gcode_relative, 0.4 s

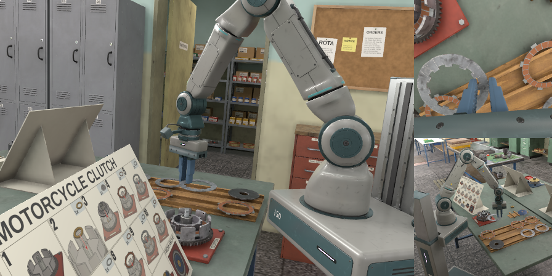R 345 -321 109, 0 -1 -100, 55 -83 1, 17. Base. Camera 604 668 415, -30 -94 -17, -95 29 8

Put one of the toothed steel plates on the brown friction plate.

G91 G1 X36.8 Y82.2 Z4.6 A0.1 B0.0 C-3.5 S0.0
